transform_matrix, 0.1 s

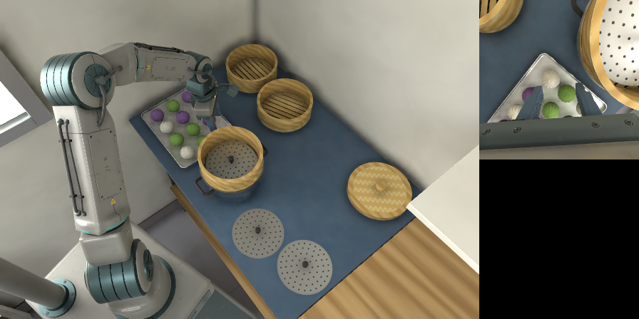R 548 157 118, 6 -11 -99, -88 -48 0, 50. Camera 67 -350 1042, 38 34 -86, 59 -81 -5
matrix: 0.474 -0.879 0.058 0.548 -0.872 -0.478 -0.106 0.157 0.121 0.000 -0.993 0.118; gripper: 0.050

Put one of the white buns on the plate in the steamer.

matrix: 0.461 -0.883 0.089 0.559 -0.868 -0.470 -0.158 0.167 0.182 -0.004 -0.983 0.086; gripper: 0.060
